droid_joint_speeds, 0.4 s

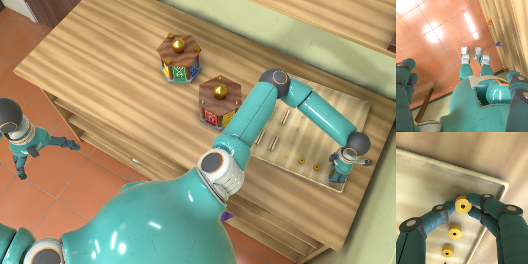R joints 85 74 134 104 93 75 -123, -28 -650 27, 0 -1 -100, -82 58 0, 15, tips 0 -17 146, 12 15 146, -12 16 146. L joints 130 72 -58 121 -47 106 -1, 300 146 376, 0 0 -100, 0 -100 0, 126, tips 0 75 145, 12 -74 147, -12 -74 147. Torso joints 437. Base. Camera -225 -51 1257, 41 -19 -89, -47 -88 -3

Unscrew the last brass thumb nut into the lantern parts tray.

[-0.01, 0.01, 0.04, -0.01, 0.01, -0.02, 0.00, 0.99, 0.000, 0.000, 0.000, 0.000, 0.000, 0.000, 0.000, 0.000, 0.000, 0.00, 0.00, 0.00, 0.00, 0.00, 0.00, 0.00, 0.00, 0.000, 0.000, 0.000, 0.000, 0.000, 0.000, 0.000, 0.000, 0.000, 0.000, 0.000, 0.000, 0.000]
